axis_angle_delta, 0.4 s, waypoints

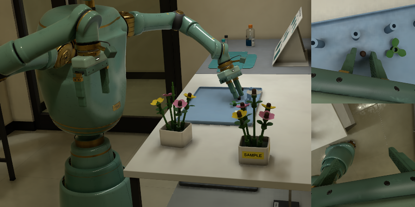R 361 -441 1083, 0 0 -100, 0 -100 0, 110. L 549 383 828, 43 -14 -89, -30 -95 0, 30. Base. Camera 1047 -1427 1457, -42 84 -33, 90 42 -8

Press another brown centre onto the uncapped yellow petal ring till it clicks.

right position: 0.0 0.0 0.0
left position: 0.0 -0.1 -0.5; rotation: 0.09 0.96 0.25 0.4
base: 0.0 -0.1 0.0
